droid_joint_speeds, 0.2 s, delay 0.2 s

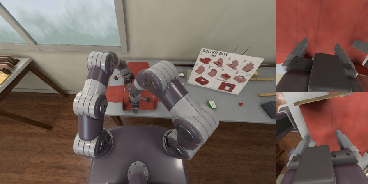R joints -39 14 44 98 -6 20 -47, 336 21 24, 6 1 -100, 100 2 6, 94. L joints -9 43 15 82 26 41 -99, 520 47 50, 0 -29 -96, -100 -3 0, 94. Torso joints 701. Base. Head 0 57. Camera 13 1 713, 54 0 -84, 0 -100 0

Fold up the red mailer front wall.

[0.04, 0.09, 0.00, -0.06, 0.02, -0.02, -0.06, 0.00, 0.01, 0.13, 0.02, -0.10, 0.04, -0.04, -0.05, 0.00, -0.001, 0.000, 0.000, 0.00, 0.00, 0.00]
